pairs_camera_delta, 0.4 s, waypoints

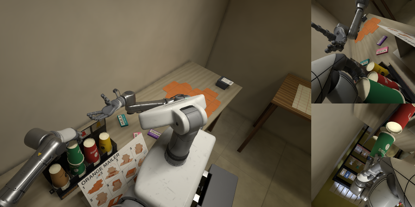R -308 10 971, -39 -20 -90, -50 86 2, 104, tips 9 -10 133, 25 112 135, 6 112 136, -11 113 132. L -415 209 934, -24 59 77, -60 54 -59, 50, tips 13 -17 134, 25 -84 135, 7 -84 136, -11 -46 62. Base. Camera 1164, 12 -72 -69

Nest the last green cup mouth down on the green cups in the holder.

R: position x=+1 y=+0 z=+0 grip=-1 thumb thumb_x=+0 thumb_y=+0 thumb_z=+0 index index_x=+0 index_y=+0 index_z=+0 middle middle_x=+0 middle_y=+0 middle_z=+0 ring ring_x=+0 ring_y=-1 ring_z=+0 | L: position x=-3 y=+5 z=+7 rotation rx=+0.2 ry=-0.2 rz=+0.0 grip=-15 thumb thumb_x=-3 thumb_y=-7 thumb_z=-1 index index_x=+0 index_y=+1 index_z=+0 middle middle_x=+0 middle_y=+6 middle_z=-2 ring ring_x=+0 ring_y=+0 ring_z=+0 | base forward=+0 left=+0 turn_left=+0.0
